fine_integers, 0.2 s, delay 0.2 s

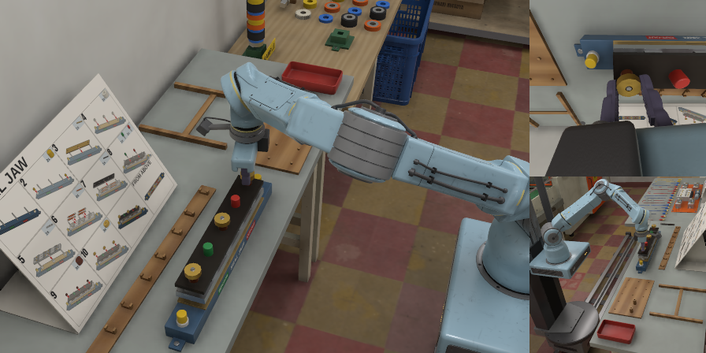R 620 17 111, 0 0 -100, -22 97 0, 27. Base. Camera 238 988 1003, 25 -71 -66, -94 -33 0
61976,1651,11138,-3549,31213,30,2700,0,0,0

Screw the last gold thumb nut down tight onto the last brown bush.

60744,1880,11130,10375,29641,43,1710,2,6,1
